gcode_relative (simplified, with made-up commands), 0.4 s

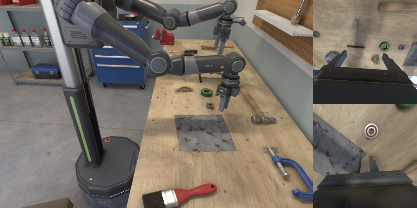R 684 -213 48, -1 -2 -100, 63 78 -2, 24. L 682 102 201, -9 0 -100, 0 -100 0, 110. Camera 462 -931 543, -9 82 -57, 99 10 0

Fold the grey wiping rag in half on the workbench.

T1 G91 G1 X0.3 Y-0.3 Z-0.1 A0.0 B0.2 C0.3 S24.1
T2 G91 G1 X-0.3 Y-0.6 Z0.3
